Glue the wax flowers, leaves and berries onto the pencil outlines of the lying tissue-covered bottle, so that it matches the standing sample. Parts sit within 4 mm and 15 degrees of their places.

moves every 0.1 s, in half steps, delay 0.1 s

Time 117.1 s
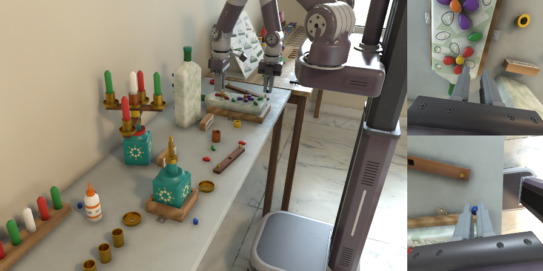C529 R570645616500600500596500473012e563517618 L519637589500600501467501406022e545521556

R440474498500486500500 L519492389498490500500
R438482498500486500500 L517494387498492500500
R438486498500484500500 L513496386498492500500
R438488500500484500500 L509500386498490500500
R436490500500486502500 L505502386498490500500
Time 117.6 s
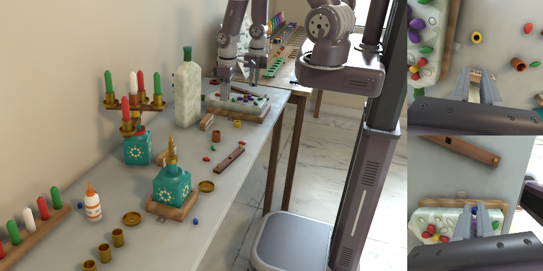C529 R553640615501600500599499488012e560513612 L524636559500600501475500403022e542512542

R436492498500486502500 L501504384500490500500
R436494498500486500500 L497506384500490500500
R436496498500486500500 L491508386498490500500
R436496500500484502500e488508494 L485512388498490500500e478512419
R440498500500484502500 L481518389498490500500
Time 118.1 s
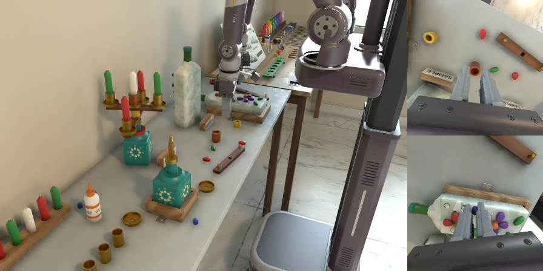C529 R537638615501600500600499500012e557514610 L523637532500600501483501401022e536511526

R446498500500486502500 L473524393498490500500
R456498499500488502500 L463532407498492500500
R466500499500490500500 L456538425500492500500
R478498501500492500500 L456538447500490500500
L463536471500492502500
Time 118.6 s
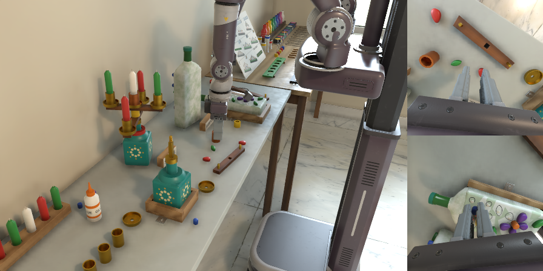C529 R522638615501600500599499514012e553519608 L514646505501600501493501400022e526521504

L476526487498496502500
hold
hold
hold
hold
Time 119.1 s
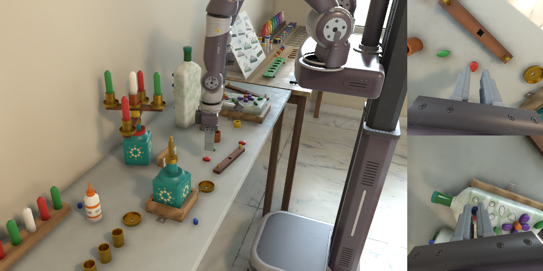C529 R521638615500600500599500515012e553519608 L510650502500600500496500400022e524524503

hold
hold
R502500502
hold
hold
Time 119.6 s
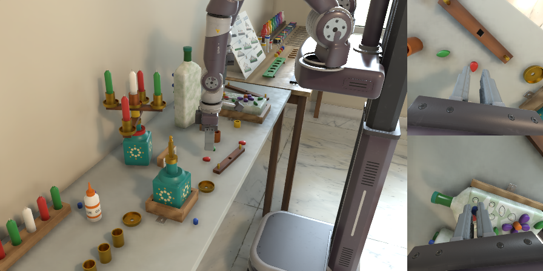C529 R521638616500600500599500515012e553519608 L509650502500600500496500400022e524524503

R504498500
hold
R502502500 L502504500500498500505
R502518500 L504524502500496500500
R502534500 L506546504500494500500
R500538502 L504548504500494500500
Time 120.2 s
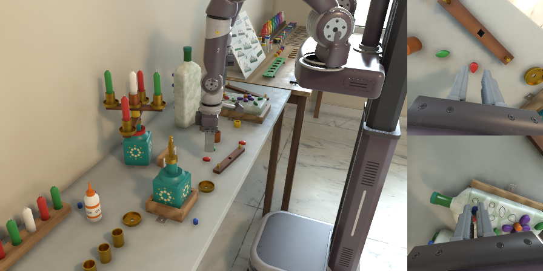C529 R522641615501600500599500515012e552523608 L510654502500600500498500400027e522530503

R500530502 L504540502
R502520500 L504526500500498502500
R506512500 L504514500
R504504500
hold
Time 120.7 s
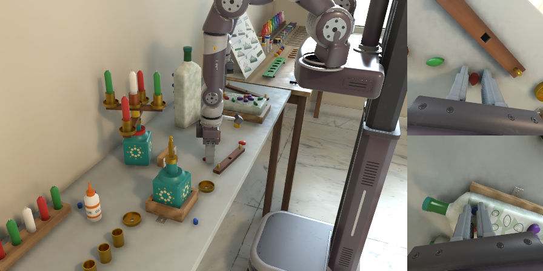C529 R521648616500600500599500515012e551527609 L510663503500600500501500400027e521536503

hold
hold
L502500500
R502502500500500500510 L502500500500500500486
R502502500500500500506
hold
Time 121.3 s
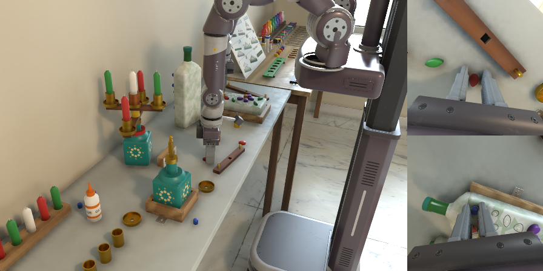C529 R522648616500600500599500514022e550527609 L510663503500600500501500400017e521536503

hold
R502488500 L502486500500500500494
R502468500 L502468500
R504456504500502500500 L506450508
R506458510500504500500e504482502 L513436522500498500500e535444517
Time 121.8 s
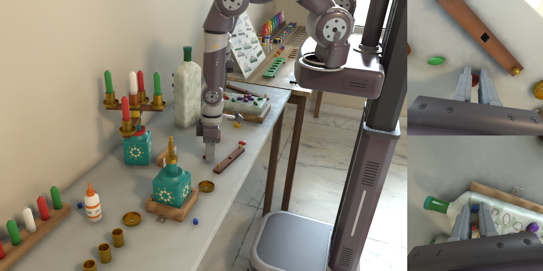C529 R521644616500600500599500514018e552523608 L510659503500600500501500400017e522530504

R507464522500508500500e514474510 L521434545500494500500e524468513
R507466536500510502500 L530442575500492500500e532446557
R509474546500512500500 L535452595500492500500e540456575
R512482554500512500500 L539464603500490498500e540472577
R510488556500512500500e509496520 L539474607502490498500e532478579
